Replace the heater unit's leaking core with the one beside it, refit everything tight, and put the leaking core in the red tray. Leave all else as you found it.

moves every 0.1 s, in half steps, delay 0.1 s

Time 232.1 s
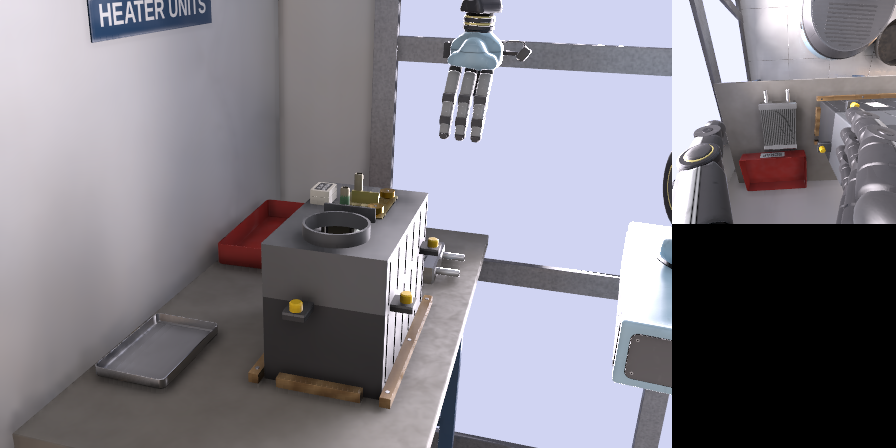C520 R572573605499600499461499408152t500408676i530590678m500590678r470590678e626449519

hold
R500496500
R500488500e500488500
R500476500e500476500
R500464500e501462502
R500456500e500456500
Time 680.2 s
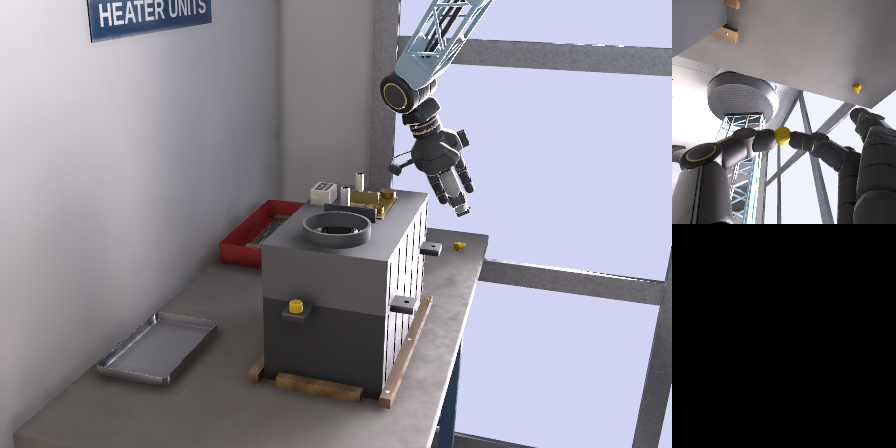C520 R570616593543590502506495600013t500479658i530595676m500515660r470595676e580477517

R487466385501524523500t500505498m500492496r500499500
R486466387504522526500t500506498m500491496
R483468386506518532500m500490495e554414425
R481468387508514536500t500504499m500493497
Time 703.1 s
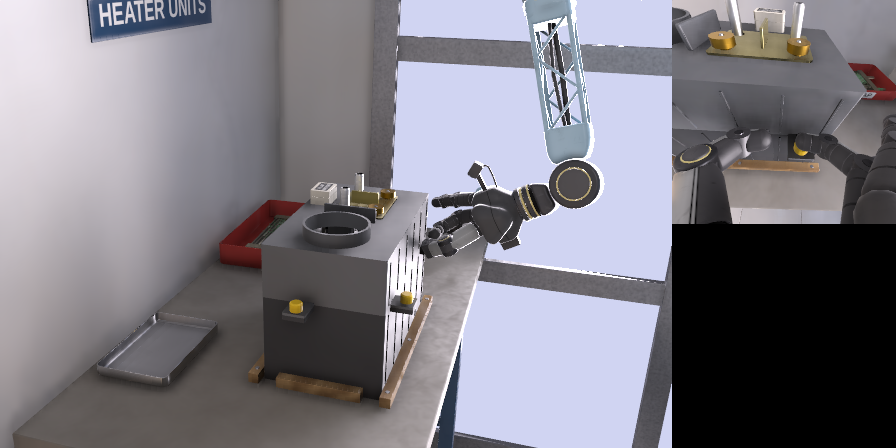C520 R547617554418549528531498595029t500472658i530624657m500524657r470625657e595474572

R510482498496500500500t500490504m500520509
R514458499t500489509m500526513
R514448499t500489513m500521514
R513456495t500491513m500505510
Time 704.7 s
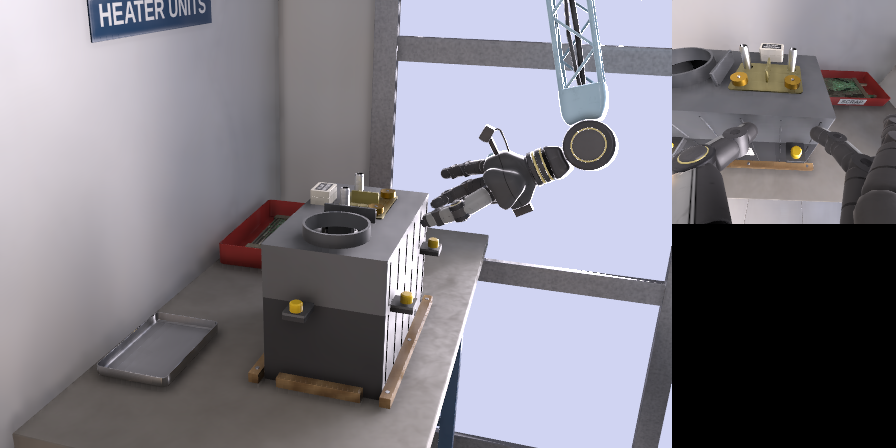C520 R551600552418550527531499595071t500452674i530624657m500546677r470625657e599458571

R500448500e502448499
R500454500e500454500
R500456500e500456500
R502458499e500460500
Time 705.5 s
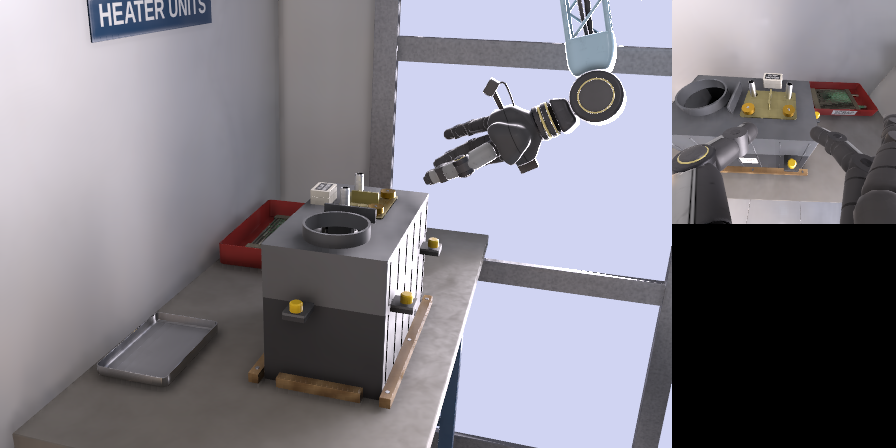C520 R551581552418550527531500595071t500452674i530624657m500546677r470625657e600438571

R500464500e496464501
R500478500e494478502
Re496492501
hold
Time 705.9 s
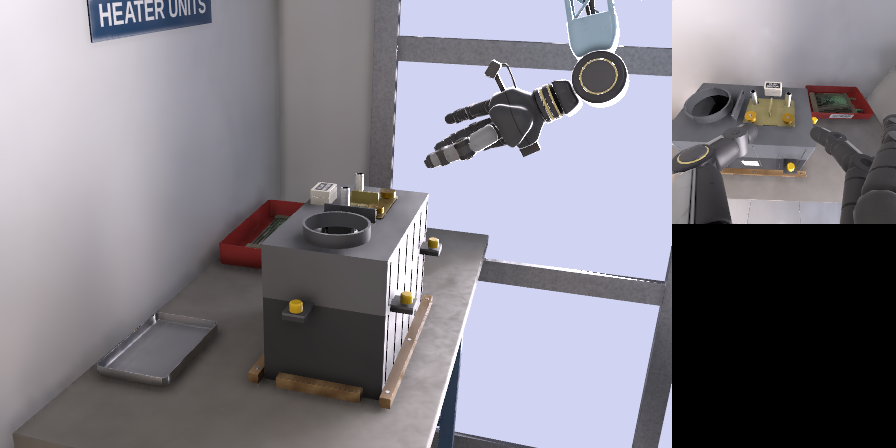C520 R551575552418550527531499595071t500452674i530624657m500546677r470625657e599431571

hold
hold
hold
hold
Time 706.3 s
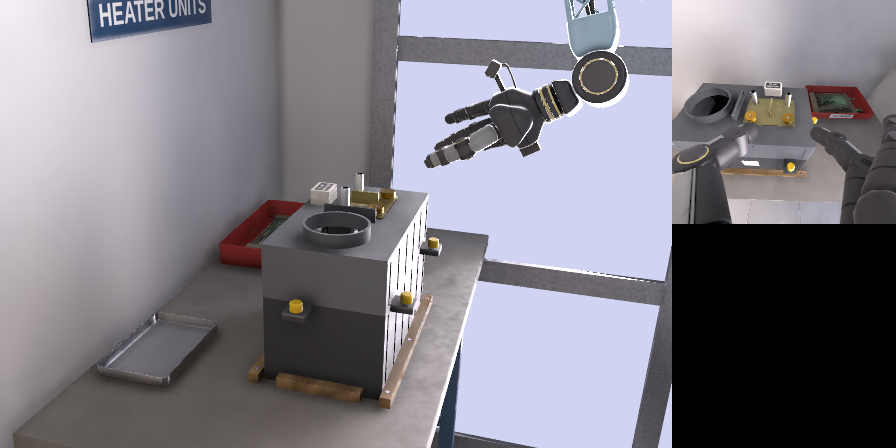C520 R551575552418550527531500595071t500452674i530624657m500546677r470625657e599431571

hold
hold
hold
hold
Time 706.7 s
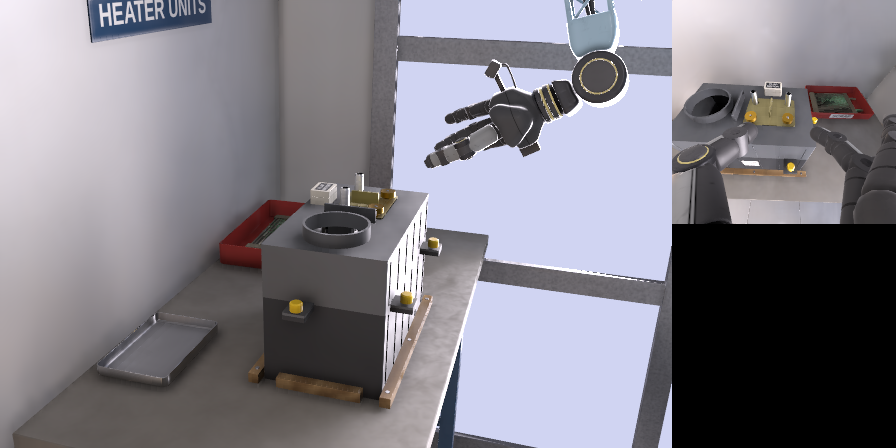C520 R551575552418550527531500595071t500452674i530624657m500546677r470625657e599431571

done
